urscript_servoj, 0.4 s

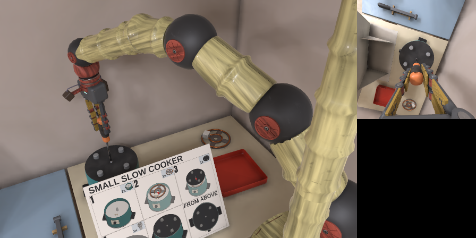R joints -22 40 15 58 -3 67 99, 730 275 303, 1 -4 -100, 97 25 0, 31. Torso joints 273. Base. Camera -181 456 976, 71 -37 -59, -48 -87 -4
servoj([-0.3894, 0.6962, 0.2665, 1.0120, -0.0474, 1.1690, 1.7215])
rq_move(195)
set_torso([0.273])
set_base([0.000, 0.000, 0.0000])

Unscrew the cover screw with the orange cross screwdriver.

servoj([-0.3832, 0.6543, 0.2909, 1.0612, -0.0347, 1.0978, 0.7673])
rq_move(213)
set_base([0.000, 0.000, -0.0002])
